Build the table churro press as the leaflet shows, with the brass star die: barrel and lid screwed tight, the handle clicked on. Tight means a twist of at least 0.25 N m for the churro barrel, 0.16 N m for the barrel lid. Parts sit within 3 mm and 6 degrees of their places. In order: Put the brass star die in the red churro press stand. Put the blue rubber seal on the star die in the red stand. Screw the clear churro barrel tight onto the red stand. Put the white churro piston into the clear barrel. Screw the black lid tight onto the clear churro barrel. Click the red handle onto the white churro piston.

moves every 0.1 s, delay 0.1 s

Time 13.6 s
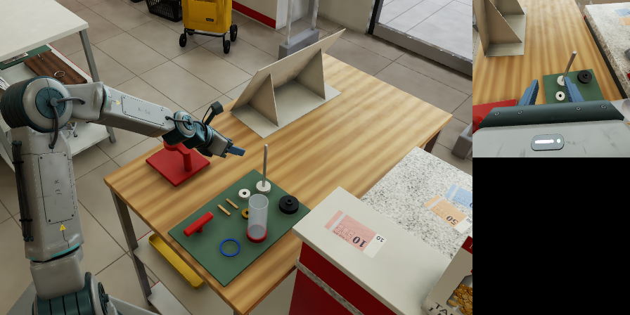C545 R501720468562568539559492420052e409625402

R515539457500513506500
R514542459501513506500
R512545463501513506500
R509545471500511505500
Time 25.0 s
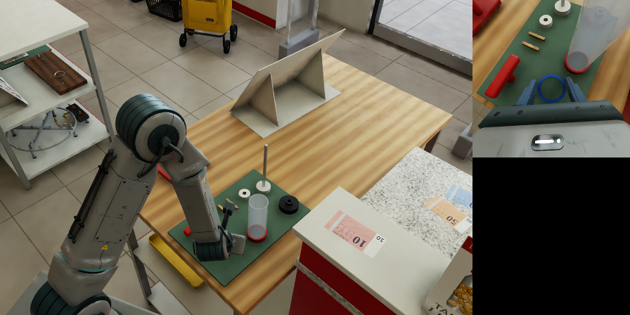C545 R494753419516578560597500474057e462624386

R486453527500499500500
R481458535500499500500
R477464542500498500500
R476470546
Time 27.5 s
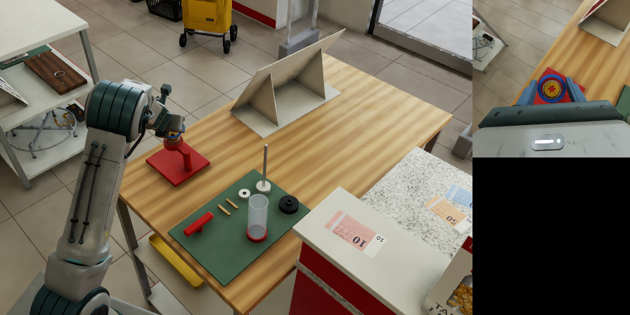C545 R450729503511578562598500482057e445626400

R499514500e496505508
R500512500e495504507
R500511500e493504507
R500511500e494504507
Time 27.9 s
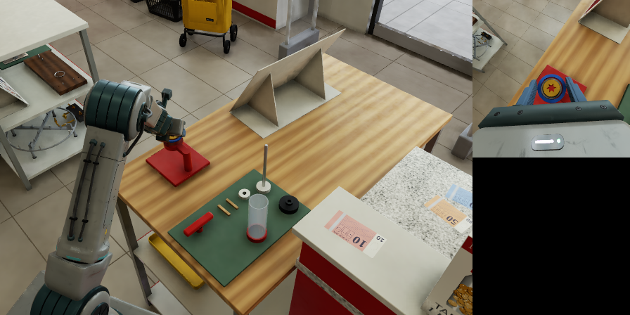C545 R450733503511578561598500482057e443628402

R500511500e498505506
R500509500e502504504
R500505500
hold
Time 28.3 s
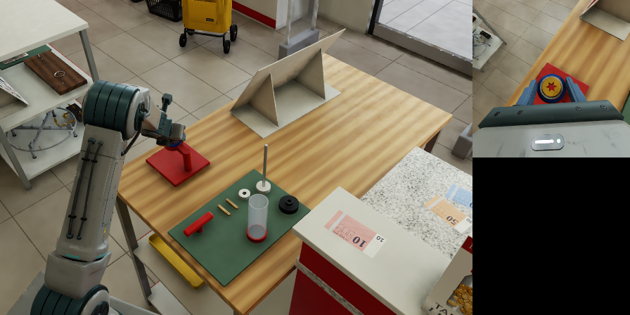C545 R450738503511578561598500482057e442630405

hold
R500501500500500500515
hold
hold
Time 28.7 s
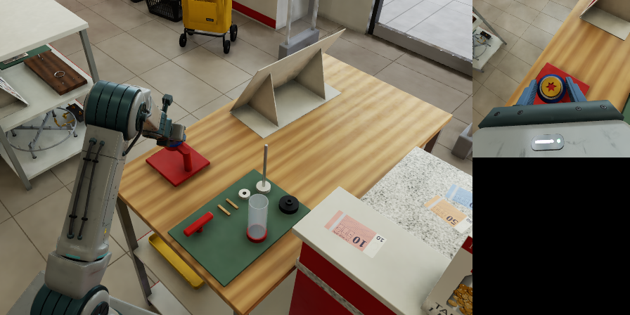C545 R450738503511578561598500482059e443630405

hold
hold
hold
R500488500
R502474499500501500500
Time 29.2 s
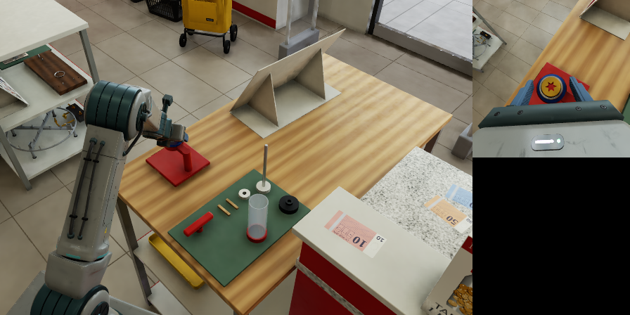C545 R450738503511578561598500482072e443630405

R510461495501504503500
R521458490501507505500
R533463485501509508500
R541471481501511509500
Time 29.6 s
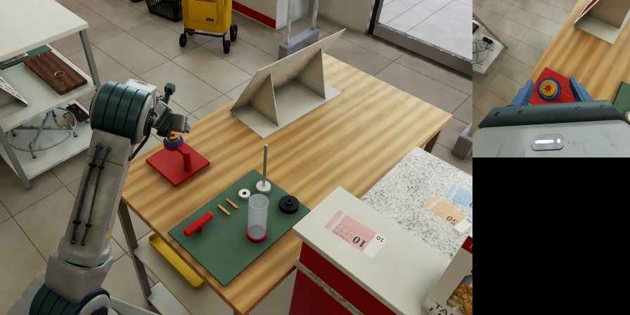C545 R454725502512578561597503477072e450625396

R546479476499512510500
R546484472496512510500
R544489468493512511500
R541493466490512510500
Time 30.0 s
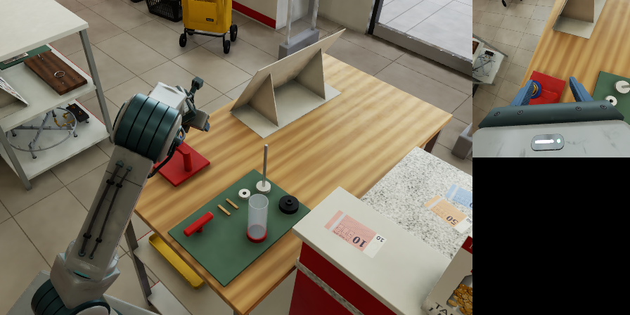C545 R471715492511580558591515462072e463623382

R538496464489513510500
R536498462488513509500
R534499458488513509500
R532499457488513508500
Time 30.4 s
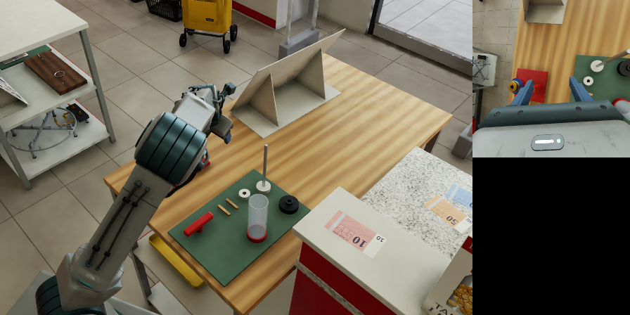C545 R487713478509589544580520443072e473624372

R530501455488514507500
R528502454488514506500
R526504452488514506500
R525505451487514506500
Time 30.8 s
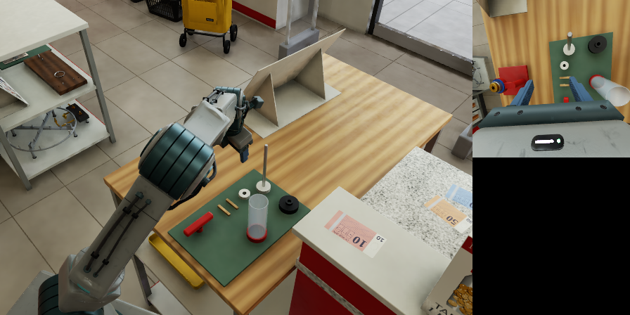C545 R499713459506596528565518426072e475623364

R523506451487514505500
R521507452487514504500
R519510454489513503500
R516513459490511502500
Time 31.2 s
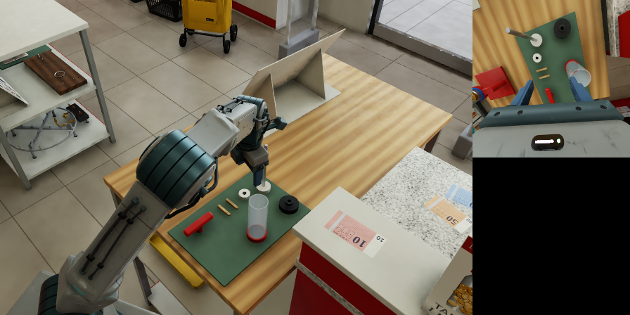C545 R508715440502599510548508413072e476622359

R512514470493507501500
R507513482496504501500
R503509492
hold
